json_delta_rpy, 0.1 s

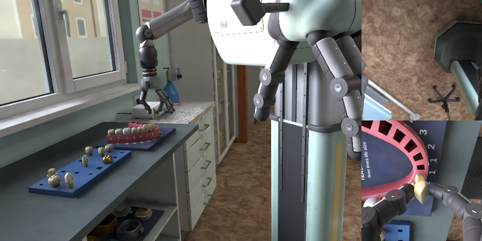R 174 -553 133, -1 0 -100, -80 59 1, 12, tips 0 -16 144, 23 79 145, 0 13 146, -23 81 144. L 353 433 312, 0 0 -100, 0 -100 0, 126, tips 0 76 145, 23 -74 147, 0 -74 147, -23 -74 147. Base. Camera 613 668 403, -41 -88 -24, -90 43 -7

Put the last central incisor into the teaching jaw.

{"right": {"position": {"x": 0.1, "y": 0.2, "z": -3.7}, "grip": 0.00}}
